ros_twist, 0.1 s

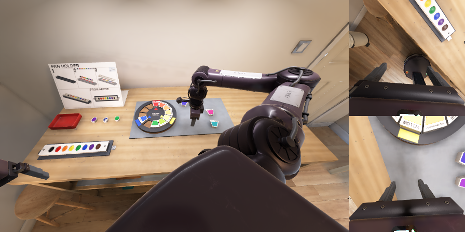R 342 -430 75, 1 0 -100, 66 -75 0, 61. L 454 235 227, 0 0 -100, 0 -100 0, 110. Base. Head -44 50. Camera 110 -55 624, 46 -44 -77, -69 -72 0

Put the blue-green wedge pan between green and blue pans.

right_twist: {linear: {x: -0.174, y: -0.197, z: 0.002}, angular: {x: -0.01, y: 0.02, z: -0.19}}
right_gripper: {position: 0.061}
left_twist: {linear: {x: 0.000, y: 0.000, z: 0.000}, angular: {x: 0.00, y: 0.00, z: 0.00}}
left_gripper: {position: 0.110}
cmd_vel: {linear: {x: 0.000, y: 0.000}, angular: {z: 0.00}}
head: {pan: 0.00, tilt: 0.00}
